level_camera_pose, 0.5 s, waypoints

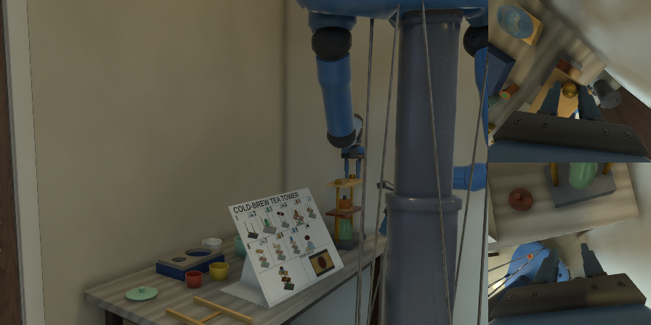R 519 417 1560, -23 89 39, 65 -16 74, 44. L 455 261 1823, 0 100 0, 99 0 -16, 35. Base. Camera 531, 0 11 99, 100 0 0
R630604640477589539565484574044 L614565706500600500599500484035 B500500500

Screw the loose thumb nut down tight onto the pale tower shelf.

L614565706500600500572500569035
